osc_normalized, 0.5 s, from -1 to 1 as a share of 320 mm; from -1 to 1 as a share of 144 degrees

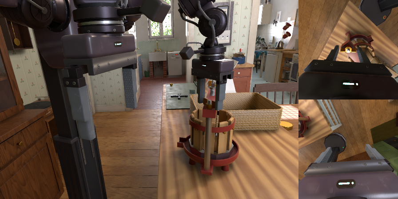R 392 -350 337, 0 0 -100, 0 -100 0, 110. L 510 -56 267, 0 0 -100, -76 65 0, 60. Base. Camera 565 -575 447, -41 86 -31, 91 41 -6

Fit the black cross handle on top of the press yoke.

[0.000, 0.000, 0.000, 0.000, 0.000, 0.000, -1.00, -0.002, 0.001, 0.050, 0.000, 0.000, 0.000, -0.09, 0.000, 0.000, 0.000]
